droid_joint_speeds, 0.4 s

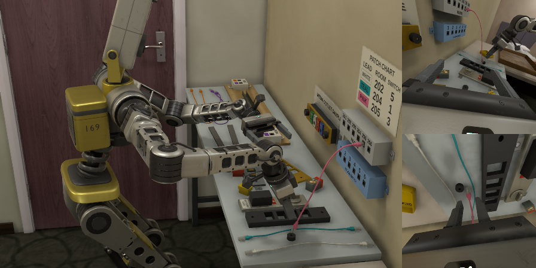R joints 62 97 -67 102 86 -65 18, 398 -523 80, 34 -6 -94, 18 98 1, 29. L joints 53 -3 -49 69 -87 43 -53, 504 -220 157, 10 -98 -15, -100 -10 0, 110. Torso joints 334. Base. Camera -308 -1661 939, 32 85 -42, 93 -36 0

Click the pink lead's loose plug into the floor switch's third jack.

[-0.11, -0.14, -0.10, -0.21, 0.03, 0.20, -0.19, 0.74, 0.00, 0.00, 0.00, 0.00, 0.00, 0.00, 0.00, 0.00, 0.000, 0.000, 0.000, 0.000]
